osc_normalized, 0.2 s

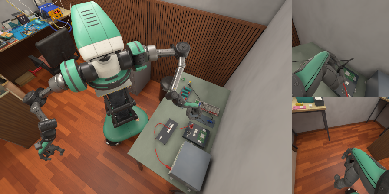R 401 -445 134, 46 17 -87, -13 -96 -26, 37, tips 15 11 114, 15 83 114, 6 44 74, -10 40 66, -22 39 59. L 557 383 157, 74 -1 -67, -8 -99 -7, 3, tips 20 -33 106, 19 -57 108, 7 -45 63, -10 -43 56, -22 -41 51. Base. Camera 758 -49 945, -51 23 -83, 43 90 -2

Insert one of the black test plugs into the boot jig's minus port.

[0.000, 0.000, 0.000, 0.000, 0.000, 0.000, 0.22, 0.000, 0.000, 0.000, 0.000, 0.000, 0.000, 0.000, 0.000, 0.000, 0.000, 0.000, 0.000, 0.000, 0.000, 0.000, 0.018, 0.008, -0.009, -0.012, -0.129, 0.121, 1.00, 0.000, 0.000, 0.000, 0.000, 0.000, 0.000, 0.000, 0.000, 0.000, 0.000, 0.000, 0.000, 0.000, 0.000, 0.000, 0.000, 0.000, 0.000]
